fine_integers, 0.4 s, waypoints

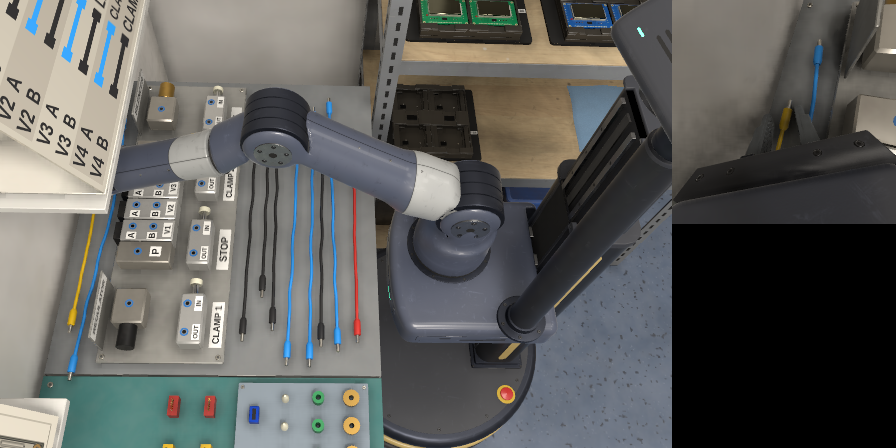R 755 -161 17, 32 -59 -74, -88 -47 0, 32. Base. Camera 327 546 1073, -4 -48 -88, -100 0 4
75524,-16118,1687,22612,-13500,8637,3240,0,0,0

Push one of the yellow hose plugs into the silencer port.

75527,-16117,1712,22565,-13562,8556,40,30,-8,8
